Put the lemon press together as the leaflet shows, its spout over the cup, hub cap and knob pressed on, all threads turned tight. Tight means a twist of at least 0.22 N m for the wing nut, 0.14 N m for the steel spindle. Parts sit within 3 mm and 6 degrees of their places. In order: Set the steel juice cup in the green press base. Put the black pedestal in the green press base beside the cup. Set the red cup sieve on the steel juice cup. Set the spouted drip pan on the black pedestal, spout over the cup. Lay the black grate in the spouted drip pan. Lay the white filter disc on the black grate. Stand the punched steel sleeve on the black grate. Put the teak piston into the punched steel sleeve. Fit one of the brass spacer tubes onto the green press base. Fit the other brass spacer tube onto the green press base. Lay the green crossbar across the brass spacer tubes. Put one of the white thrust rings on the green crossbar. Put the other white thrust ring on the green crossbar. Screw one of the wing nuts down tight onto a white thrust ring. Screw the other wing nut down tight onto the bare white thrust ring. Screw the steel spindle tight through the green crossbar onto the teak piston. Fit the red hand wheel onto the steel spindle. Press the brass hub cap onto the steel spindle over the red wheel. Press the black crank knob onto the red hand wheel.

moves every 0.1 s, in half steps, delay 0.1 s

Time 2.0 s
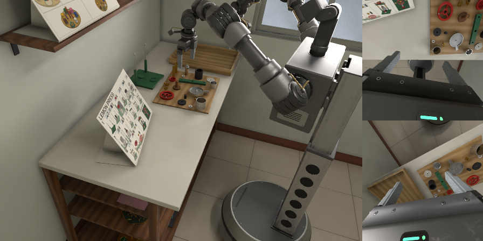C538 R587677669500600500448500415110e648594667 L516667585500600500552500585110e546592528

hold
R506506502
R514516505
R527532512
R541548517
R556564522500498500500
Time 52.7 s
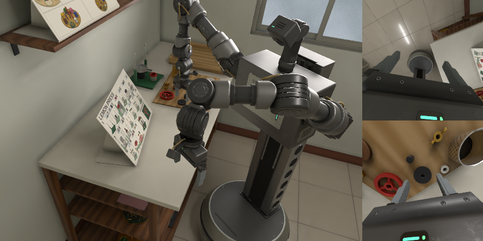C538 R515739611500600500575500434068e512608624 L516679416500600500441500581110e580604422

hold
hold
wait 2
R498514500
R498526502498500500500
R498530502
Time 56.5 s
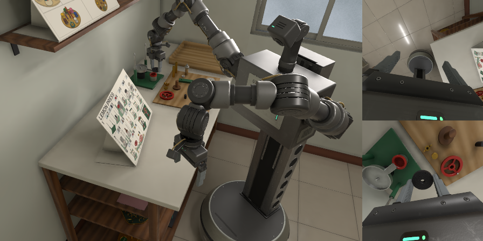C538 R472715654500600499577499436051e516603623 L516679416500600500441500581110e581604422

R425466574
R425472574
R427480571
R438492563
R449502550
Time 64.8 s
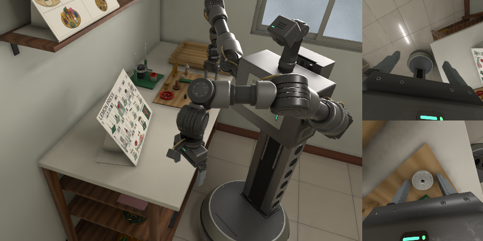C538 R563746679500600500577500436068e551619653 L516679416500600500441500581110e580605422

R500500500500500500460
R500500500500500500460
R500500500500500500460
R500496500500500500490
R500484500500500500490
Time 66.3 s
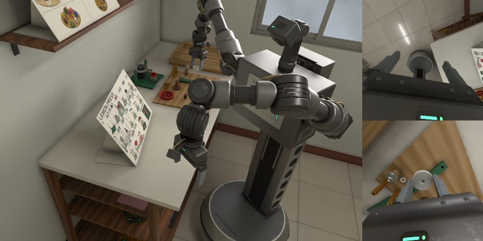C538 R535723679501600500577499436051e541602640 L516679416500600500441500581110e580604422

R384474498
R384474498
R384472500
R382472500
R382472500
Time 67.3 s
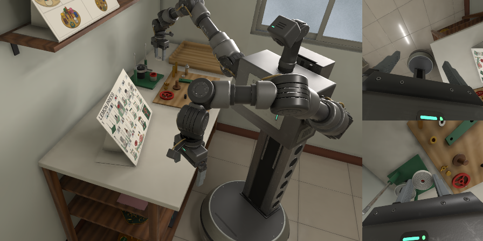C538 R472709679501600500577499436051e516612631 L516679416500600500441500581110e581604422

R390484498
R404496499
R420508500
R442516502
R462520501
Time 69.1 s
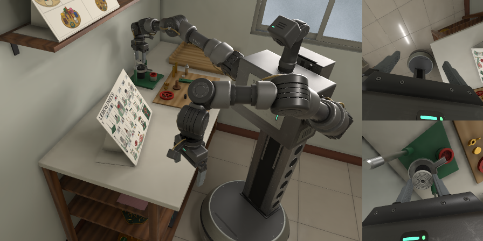C538 R447718679501600500577499436051e502637630 L516679416500600500441500581110e580605422

R500542500
R500524500
R500512500
R500510498
hold
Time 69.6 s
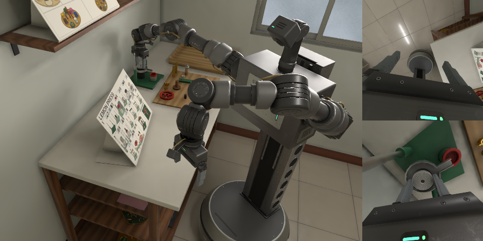C538 R447726679500600500578500437051e501643631 L516679416500600500441500581110e580604422

hold
hold
R500500500500500500510
R500500500500500500506
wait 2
R502492500
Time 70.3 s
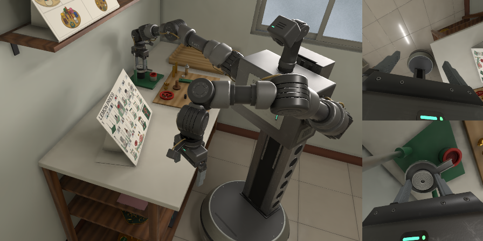C538 R447727679500600500578500437057e501643631 L516679416500600500441500581110e580605422

R502478500
R504460496500498500500
R509446487500496500500
R518440473500490500500
R533440460500484500500
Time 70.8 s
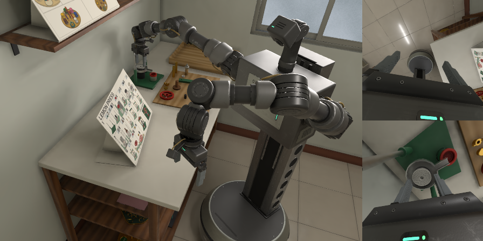C538 R448719677500600500579500438057e503632629 L516679416500600500441500581110e580605422

R546450445500476498500e526390468
R557468430500470498500e523394458
R564486417500466498500e520404450
R566500409500462500500e518418449
R565506403498460500500e514430445
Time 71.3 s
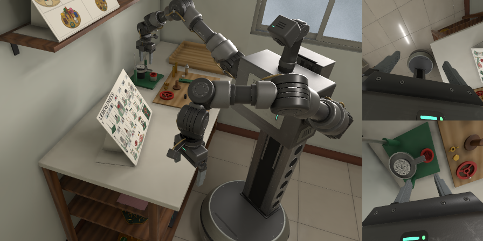C538 R459710663500600500590500456057e508611622 L516679416500600500441500581110e580604422

R563506401498460498500e510440443
R561506397500460498518
R557504398500460498500
R553502396498460500500e515456453
R549502396498460500500e528460476
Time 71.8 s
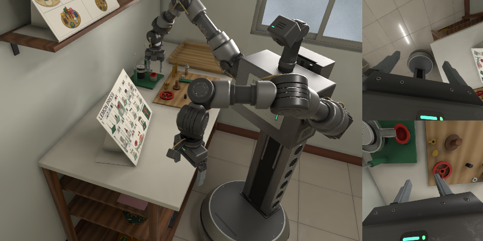C538 R475712638500600501599500490066e511595607 L516679416500600500441500581110e580605422

R547500394500460498500e540464499
R545498395500460498500e543472513
R541496395500460498500e537480519
R538496393498460500500e530492524
R534494391498460500500e520500525
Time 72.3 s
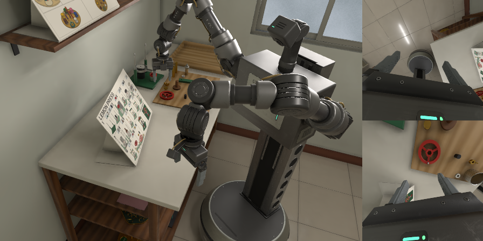C538 R486712612500600500597500525075e519587606 L516679416500600500441500581110e580605422

R530494390500460498500e506510524
R526492390500460498500e489520519
R524492386500460500500e475526512
R522490386500460500500e462528499
R520488384500460500500e453528483
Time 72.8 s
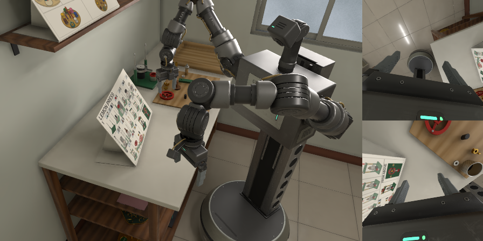C538 R494710581500600501580500560075e517591610 L516679416500600500441500581110e580604422

R514488387498462500500e448526468
R512488383498462500500e442526452
R510492391498464498500e442526444
R509498403500468498500e446528442
R505506423498474500500e454528451
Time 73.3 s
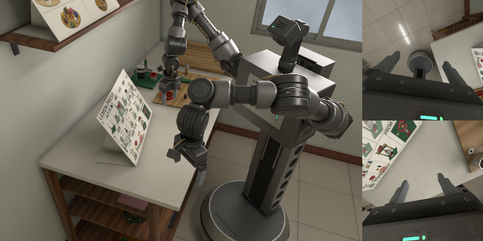C538 R497707555500600501559500581075e506596601 L516679416500600500441500581110e580604422

R504512446498482500500e464530467
R502512468498490500500e471528482
R501514486e478526496
R500510496498498500500e486518503
Re494510504
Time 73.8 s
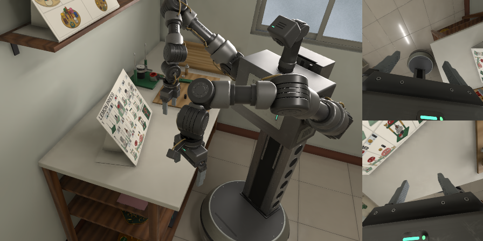C538 R498710543500600500546500589075e497603592 L516679416500600500441500581110e580604422

hold
hold
B499500503
B496500510
B492500521
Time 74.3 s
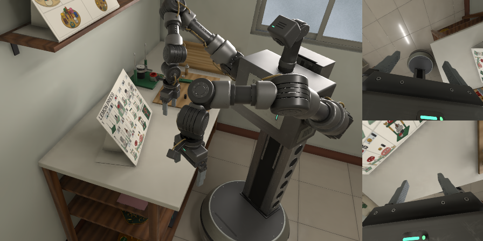C538 R498710542500600500546500589075e496604593 L517679416500600500441500581110e581604422

B488500532
R504498498 L506498498 B484499542
L506498498 B481499551
B477499559
B475499565
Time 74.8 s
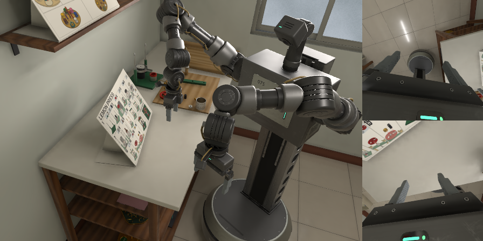C538 R502711530500600500534500594075e494604580 L538679407500600500431500572110e601604422

R502500500 L502498502 B472498572
L504498500 B471498576
B470498578
B470498578
B469498579
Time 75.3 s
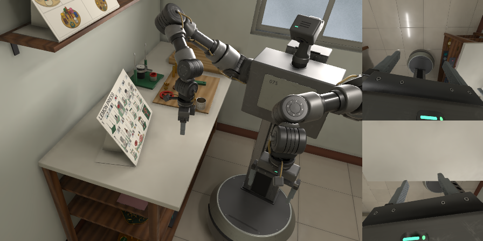C538 R517711507500600500507500600075e495604553 L584679398500600500414500551110e641604429

B470498577
R500498502 B472498572
B474498568
L498502500 B477498561
B480499552
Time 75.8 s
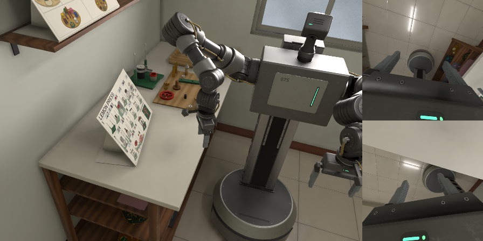C538 R540710488500600500476500597075e506604523 L637679405500600500402500522110e684604453

L496500500 B483499543
B486499534
R498500502 B490499524
L498502498 B495500513
R496502500 L496502498 B497500502
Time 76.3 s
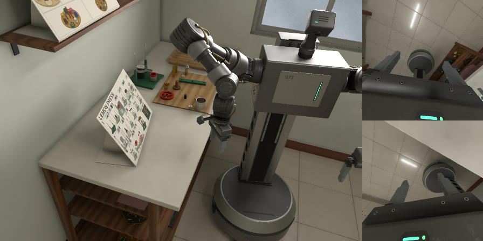C538 R551710482500600500464500593075e512604514 L658679412500600500400500509110e696604464

R496502498 B491500489
B481500475
R499496510 L497494508 B471501460
B461502447
R499498510 B453502438
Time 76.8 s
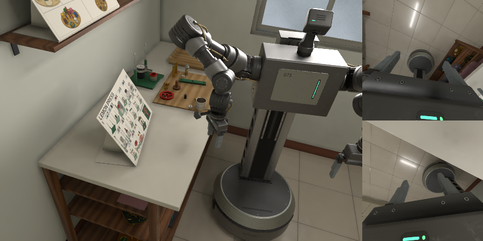C538 R546711495500600500470500595075e510604531 L649680419500600501401500515110e690605469

R498500504 L498496504 B448503432
B444504426
B443504425
L502498504 B444504429
B446503431
